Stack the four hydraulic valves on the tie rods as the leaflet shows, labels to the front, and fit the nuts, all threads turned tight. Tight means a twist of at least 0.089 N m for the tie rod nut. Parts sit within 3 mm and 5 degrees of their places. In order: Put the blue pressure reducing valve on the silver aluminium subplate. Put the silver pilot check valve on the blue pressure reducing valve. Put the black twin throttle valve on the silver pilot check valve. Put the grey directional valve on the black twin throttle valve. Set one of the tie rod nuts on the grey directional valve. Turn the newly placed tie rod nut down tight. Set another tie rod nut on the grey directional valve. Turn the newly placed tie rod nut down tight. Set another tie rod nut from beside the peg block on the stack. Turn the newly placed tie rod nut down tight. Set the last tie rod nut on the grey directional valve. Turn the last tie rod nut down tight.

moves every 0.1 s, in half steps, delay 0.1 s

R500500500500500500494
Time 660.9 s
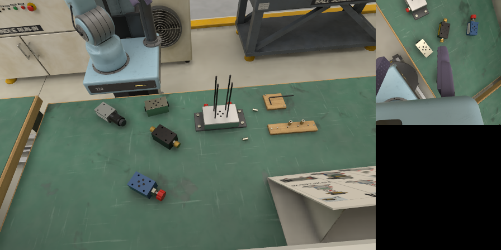C556 R466569386548574452477458412072e383519467

R497500485
R494500464502502498500
R489500436507504497500
R486500415509504498500
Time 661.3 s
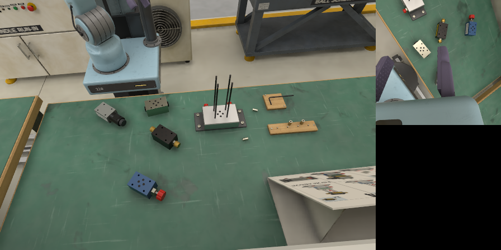C556 R465569379548574453476460412066e386518462

R483508400511506498500
R481516398509506496500
R483528400509506496500
R482544404509506496500
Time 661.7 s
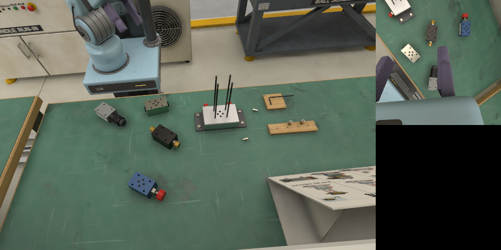C556 R461574354548577458471469410066e397515448

R485560411509506496500
R487570421509506496500
R487576428509506496500
R487578428509506498500
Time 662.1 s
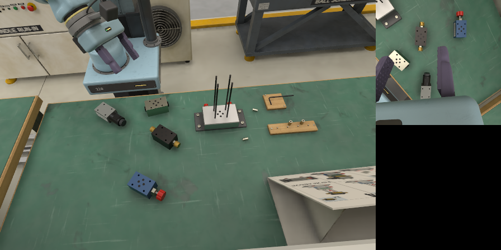C556 R458587339548578461466476409066e415516432

R487578430509506496500
R489580430509506496500
R488580432507504495500
R488580432507504495500
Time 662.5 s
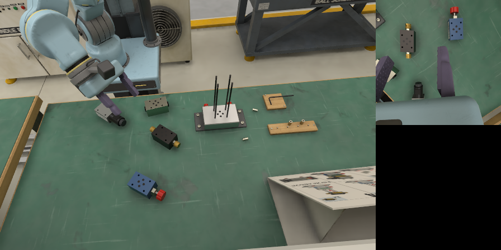C556 R455605323549580464462483409066e428523413

R487580430509506496500
R489578430509506496500e532558409
R489580430510506494500e524562409
R487580430508506493500e513566411
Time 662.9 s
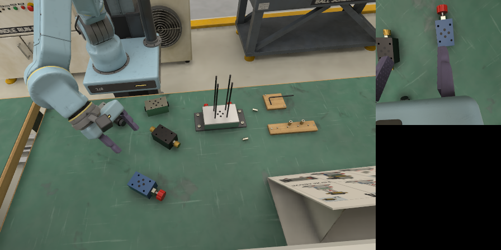C556 R452624306551580468457492410066e435536392

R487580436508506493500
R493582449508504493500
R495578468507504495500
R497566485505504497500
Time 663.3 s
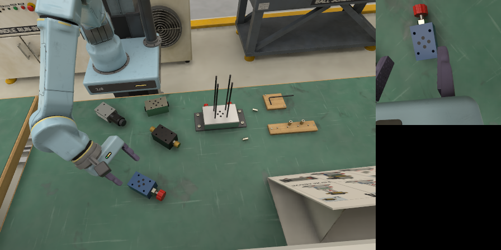C556 R450640297553580471454498411066e435550376

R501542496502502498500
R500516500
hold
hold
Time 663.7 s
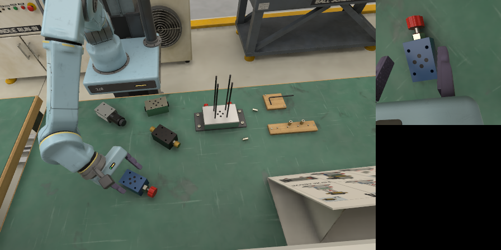C556 R450646296553580471453500412066e435553373

hold
R498502502500500500494
R484506509
R468514516500498500500
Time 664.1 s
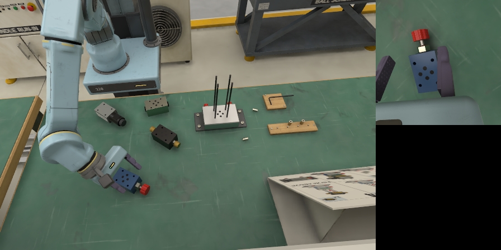C556 R449646297553580471453500412060e435553373

R454526523500496500500
R453538527502494500500
R475544519
R500542508
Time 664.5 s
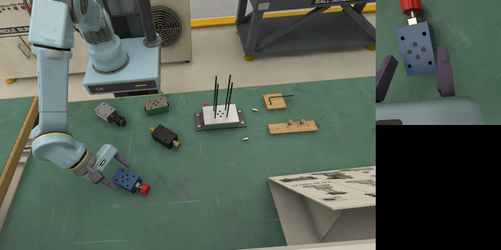C556 R441655302554580474456500410060e430554370

R509534506500500500500
R505526505
R502514502
hold
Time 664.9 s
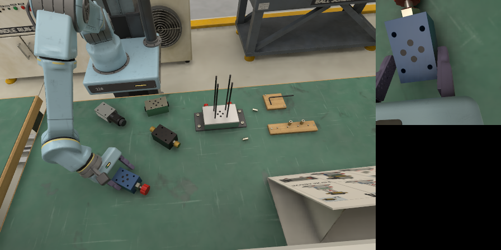C556 R442659303554580474456500410060e430557368

hold
R500500500500500500460
R500500500500500500460
R500500500500500500460
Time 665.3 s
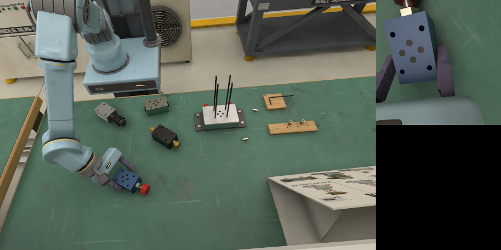C556 R442660303554580474456500410048e430557368

R500500500500500500460
R500500500500500500490
R500500500500500500490
R500500500500500500490
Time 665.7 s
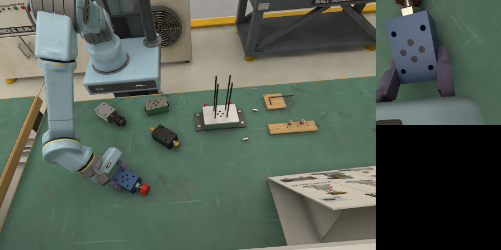C556 R442660303554580474456500410046e430557368

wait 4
R502478502
R508454508
R530430523
R544418540e524442560
